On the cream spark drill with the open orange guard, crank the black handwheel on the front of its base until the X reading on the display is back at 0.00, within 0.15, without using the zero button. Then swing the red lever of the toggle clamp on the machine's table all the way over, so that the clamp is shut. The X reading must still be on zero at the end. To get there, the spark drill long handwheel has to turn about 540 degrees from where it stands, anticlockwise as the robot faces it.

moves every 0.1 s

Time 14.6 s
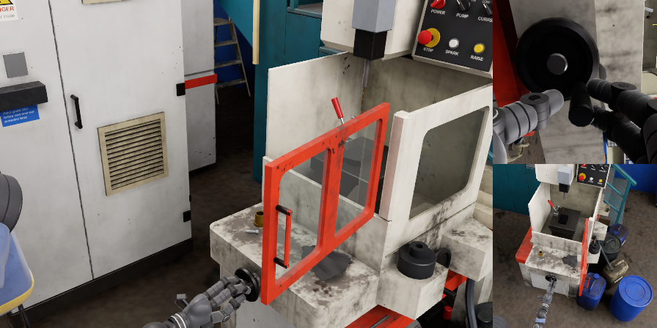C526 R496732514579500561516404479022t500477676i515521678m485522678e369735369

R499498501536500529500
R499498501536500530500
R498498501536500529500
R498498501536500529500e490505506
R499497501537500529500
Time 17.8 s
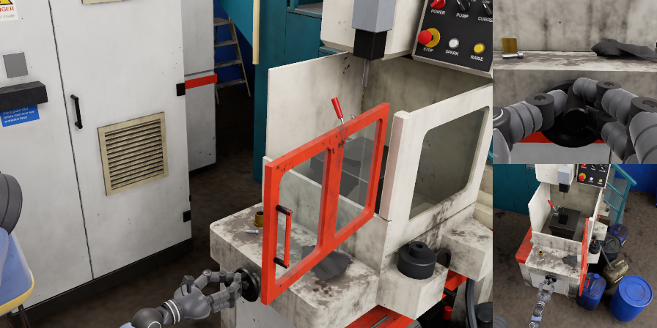C526 R491727520579499561561497421005t500482675i515508678m485511678e357745382

R488503514466500473500
R488506513466499473500
R489509512466499473500
R491512511466500472500
R492514509465500472500e505498497
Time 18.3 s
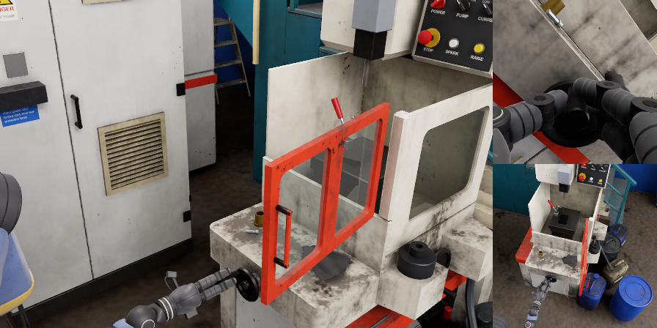C526 R486731526579499561539424448005t500482675i515508678m485511678e356747385

R494516507464499472500e508496494
R496518504464499472500e508496493
R498520502463500471500e509496492
R501520499462500470500e512494490
R503520495462500470500e514492487
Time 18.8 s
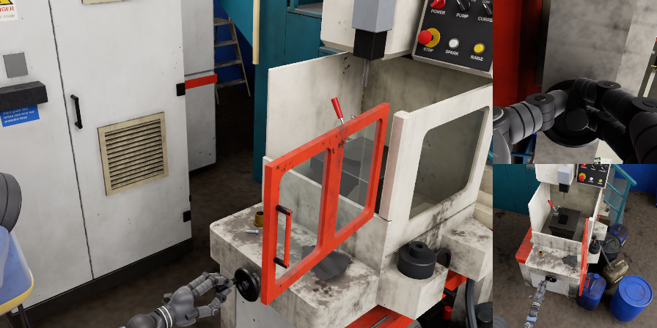C526 R485740528579499562487402515005t500482675i515507678m485512678e360745382

R506518492461500469500i500485493m500481492e517490485
R509516489460501469500e519488484
R511513486459501468500e522486482
R513509484459501467500e524484480
R513505484463501470500
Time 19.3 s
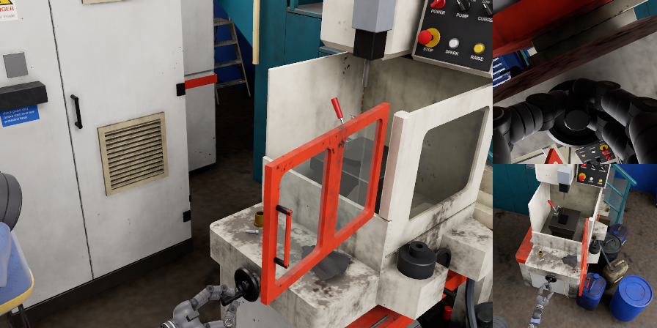C526 R490747522578500562443461572004t500483675i515507678m485512678e371739374

R510500487472501477500
R507498491482501485500i500485493m500479490
R503498495491501493500
hold
R501498498
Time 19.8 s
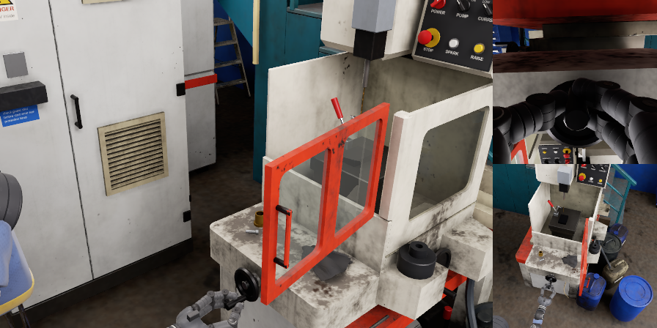C526 R492747519579500562438490578004t500483675i515507677m485512678e376735369

hold
R499499500500500500500
hold
hold
hold
R499499500500500500500
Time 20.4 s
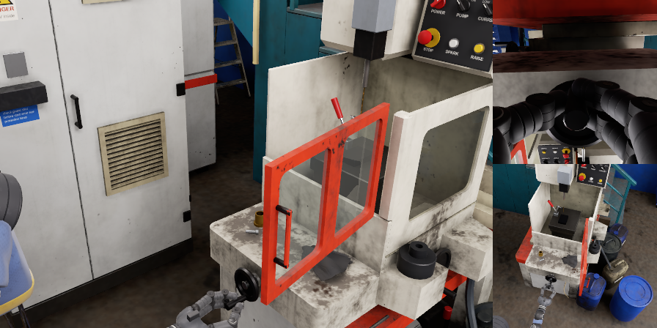C526 R492747519578500562438491578004t500483675i515506677m485512678e376735369

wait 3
Rt500515494i500489495m500483493
Rt500506498i500496498m500493498
Rt500499500i500501500m500501500
Rt500498500i500502500m500502500
Rt500497500i500503500m500503500
R499498501t500496500i500504500m500503500
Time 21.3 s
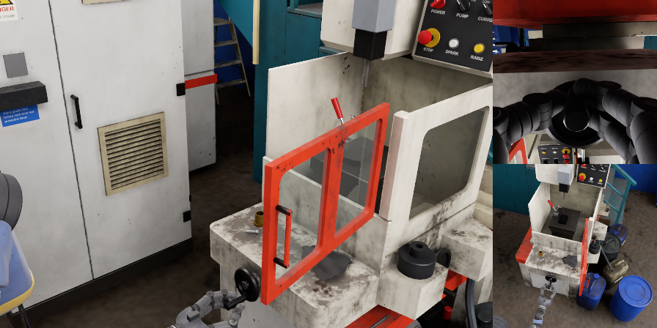C526 R492747519578500562438491578010t500479676i515508677m485515679e376735369

Rt500494500i500514500m500508499
Rt500497500i500516500
Rt500501501m500505500
Ri500504501m500501501
Ri500499500
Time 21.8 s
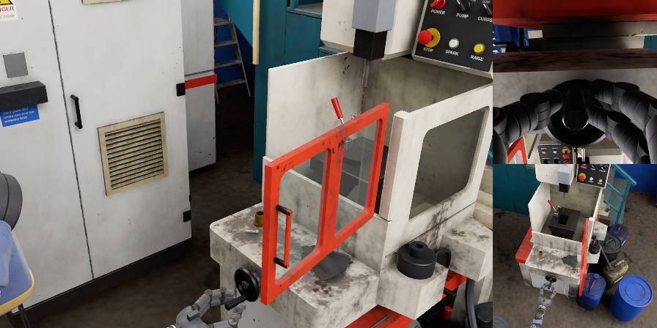C526 R492747519578500562438491578023t500477677i515523678m485522679e376735369

Ri500498500m500499500
R499499500t500496500i500502500m500503500
R497499496502500501500
R493498492504499503500
R484498486506497505500
R477497482508495507500i500501500
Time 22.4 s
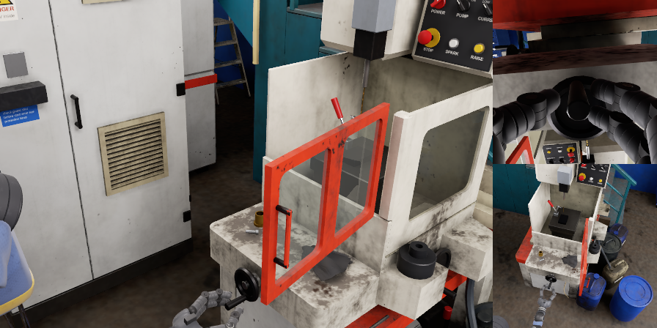C526 R488747516577500564437483576029t500473677i515525678m485525679e374731365

R473487481510495506500
R475473484511496503500
R485460495510497500500
R497452507509498498500
R507450516508499498500
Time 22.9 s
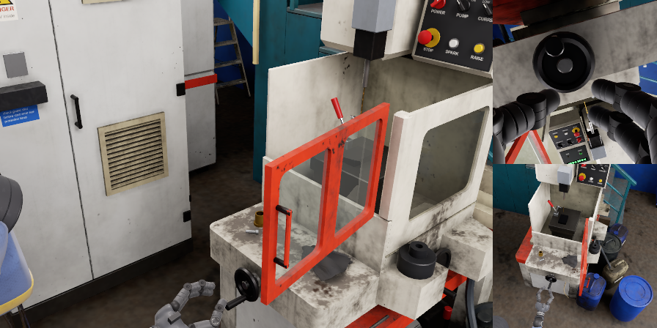C526 R478733511572493569433468567029t500473677i515526678m485525679e370722356

R513451520506499498500e524509510
R516453524506498499500e532511514
R518455526505498500500e533514518
R520457527504499500500e535515522
R520458528504499500500e538514525
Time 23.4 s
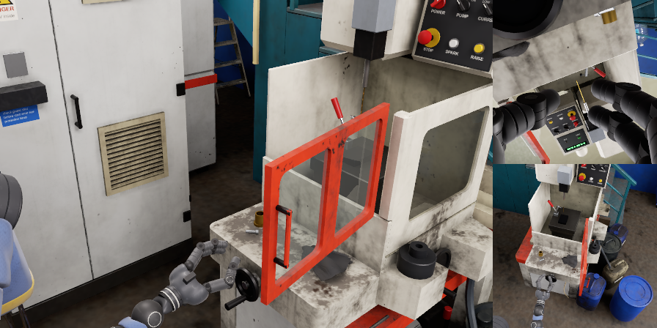C526 R488705524571483569431461561029t500473677i515526678m485525679e386730365

R521460529504499500500e540513527
R522463529503499501500e542512528
R522465529503498502500
R521466529503498502500
R521468528502499502500
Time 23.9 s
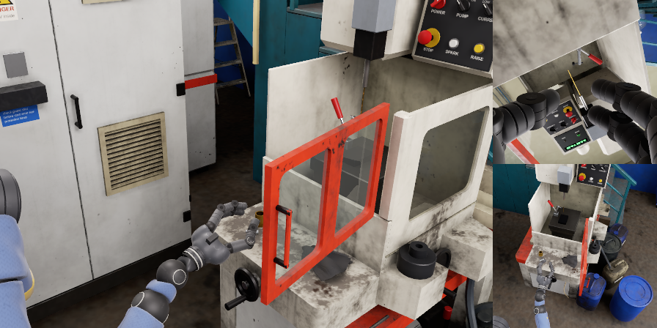C526 R502685540569480569431455557029t500473677i515526678m485525679e409737382

R521470528501499502500
R521471529501499502500
R522472529501499503500
R521473529501498503500
R522474529501498504500
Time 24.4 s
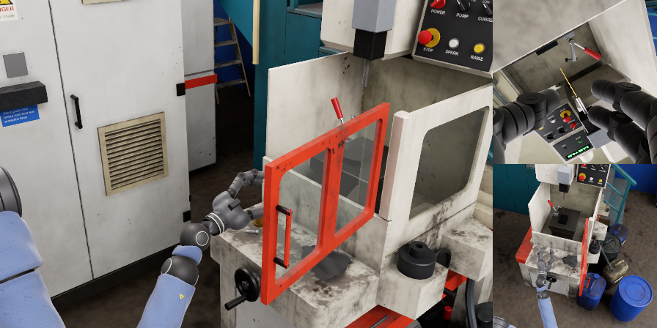C526 R515670556569482570432450554029t500473677i515526678m485525679e431739401

R523475529501498504500
R523477530500498505500
R523478531500498505500
R524478532500498506500
R524480532499498507500
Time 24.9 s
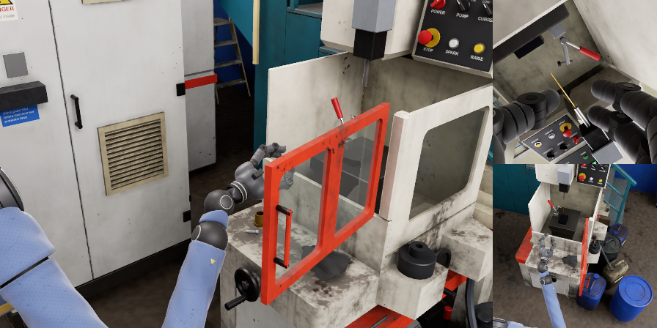C526 R529658573569487572436443551029t500473677i515526678m485525679e452733420

R525480532499498507500
R525482533499497508500
R526483534498497509500
R527484533498496510500
R526485534498495511500
